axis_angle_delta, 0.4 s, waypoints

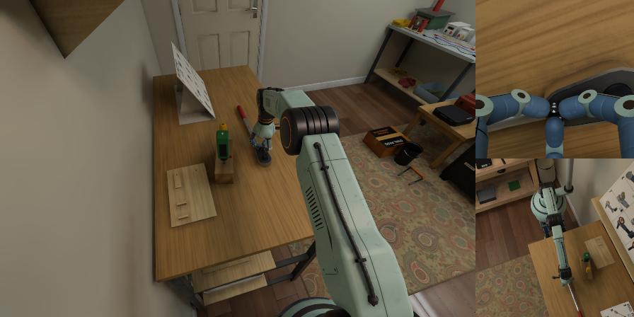R 664 -97 31, 0 0 -100, -66 75 -1, 11, tips 0 -14 132, 11 7 132, -12 7 132. Base. Head -16 48. Camera 46 189 702, 64 -18 -74, -27 -96 0

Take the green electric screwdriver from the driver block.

position: 0.0 0.0 1.0; gripper: 4.0; thumb: 0.0 -1.9 0.2; index: 1.8 0.9 0.2; middle: -1.7 1.0 0.2
base: 0.0 0.0 0.0
